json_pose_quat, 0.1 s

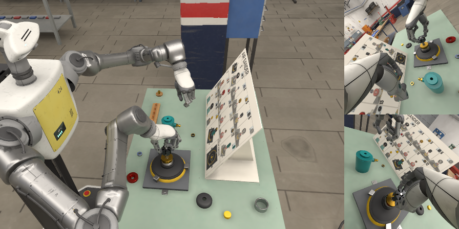R 527 -15 133, 0 -1 -100, 86 52 0, 31, tips 15 27 134, 26 74 135, 7 75 135, -11 47 60. L 571 219 173, 0 0 -100, -54 84 0, 14, tips 16 -29 122, 18 -72 124, 7 -47 80, -11 -43 72. Base. Camera 676 -686 910, -13 74 -66, 99 13 -4
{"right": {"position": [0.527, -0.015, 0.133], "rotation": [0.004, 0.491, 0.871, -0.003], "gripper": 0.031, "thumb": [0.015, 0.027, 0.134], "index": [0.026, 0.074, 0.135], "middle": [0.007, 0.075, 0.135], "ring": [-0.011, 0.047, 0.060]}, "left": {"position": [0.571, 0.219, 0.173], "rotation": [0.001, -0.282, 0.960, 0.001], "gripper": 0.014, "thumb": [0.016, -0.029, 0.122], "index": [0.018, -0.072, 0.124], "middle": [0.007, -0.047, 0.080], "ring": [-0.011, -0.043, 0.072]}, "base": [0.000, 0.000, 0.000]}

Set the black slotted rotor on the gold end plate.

{"right": {"position": [0.527, -0.014, 0.129], "gripper": 0.016, "thumb": [0.014, 0.039, 0.131], "index": [0.024, 0.069, 0.134], "middle": [0.007, 0.069, 0.133]}, "left": {"thumb": [0.016, -0.030, 0.122]}}
